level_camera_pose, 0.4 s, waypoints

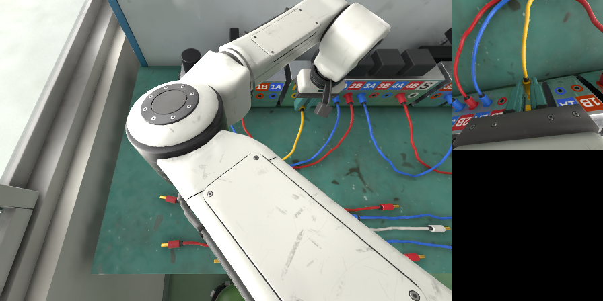R 216 442 329, 0 99 14, -100 0 1, 15. Base. Head 0 67. Camera 543, 0 92 39, 100 0 0
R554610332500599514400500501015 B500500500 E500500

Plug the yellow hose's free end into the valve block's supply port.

R554616334500599514400500500000
